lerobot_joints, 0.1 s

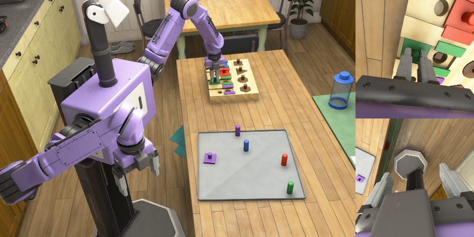R joints 160 70 55 112 0 -145 123, 375 -330 340, 0 0 -100, -41 -91 0, 94. L joints 158 26 -66 114 29 -41 -129, 211 609 64, 0 0 -100, 83 55 0, 16. Torso joints 708. Base. Camera 824 -863 1082, -39 68 -62, 89 45 -8
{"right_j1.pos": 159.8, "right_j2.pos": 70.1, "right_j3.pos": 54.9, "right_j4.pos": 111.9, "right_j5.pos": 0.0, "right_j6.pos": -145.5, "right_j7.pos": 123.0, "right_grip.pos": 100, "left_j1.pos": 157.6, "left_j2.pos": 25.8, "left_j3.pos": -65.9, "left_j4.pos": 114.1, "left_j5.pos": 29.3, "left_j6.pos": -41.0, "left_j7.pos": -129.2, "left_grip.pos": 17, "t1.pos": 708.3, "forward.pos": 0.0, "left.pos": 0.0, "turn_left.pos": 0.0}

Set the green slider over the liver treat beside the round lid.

{"right_j1.pos": 159.7, "right_j2.pos": 69.9, "right_j3.pos": 54.9, "right_j4.pos": 111.8, "right_j5.pos": 0.0, "right_j6.pos": -145.4, "right_j7.pos": 123.0, "right_grip.pos": 100, "left_j1.pos": 155.7, "left_j2.pos": 26.7, "left_j3.pos": -63.8, "left_j4.pos": 111.0, "left_j5.pos": 29.8, "left_j6.pos": -42.4, "left_j7.pos": -126.9, "left_grip.pos": 0, "t1.pos": 708.2, "forward.pos": 0.0, "left.pos": 0.0, "turn_left.pos": 0.0}
